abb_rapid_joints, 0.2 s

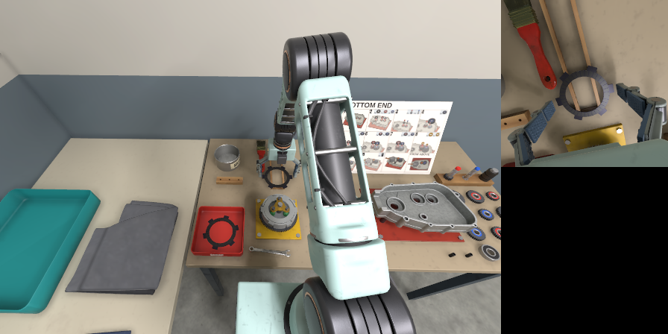R joints -9 53 -7 95 10 32 -3, 550 36 28, 0 0 -100, 0 -100 0, 132. Torso joints 401. Base. Camera -3 137 752, 63 1 -77, 2 -100 0
MoveAbsJ [-9.0,52.9,-6.7,95.3,9.7,32.5,-3.4], vmax, fine, tool0;
g_MoveTo 131.7;
Set_torso [400.8];
Set_base [0.0,0.0,0.0];

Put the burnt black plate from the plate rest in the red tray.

MoveAbsJ [-8.4,54.0,-6.2,95.0,10.0,31.5,-3.9], vmax, fine, tool0;
Set_base [0.0,-0.1,0.0];
